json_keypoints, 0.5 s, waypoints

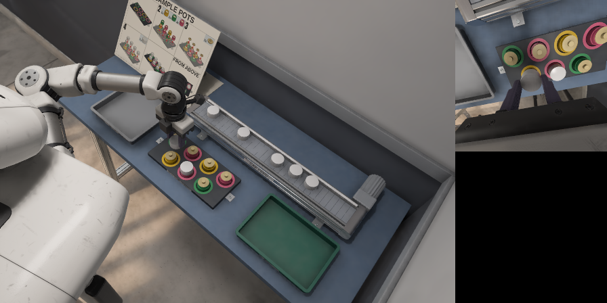R 597 -63 111, 0 1 -100, -29 -96 -1, 40. Base. Camera 39 -418 1004, 54 18 -82, 42 -91 8
{"arm": {"points": [596.1, -63.2, 231.5, 605.1, -34.0, 111.7, 587.9, -91.2, 111.3]}, "base": [0.0, 0.0, 0.000]}

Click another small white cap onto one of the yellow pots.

{"arm": {"points": [578.6, -52.1, 201.2, 585.2, -27.4, 81.3, 570.9, -75.1, 81.0]}}
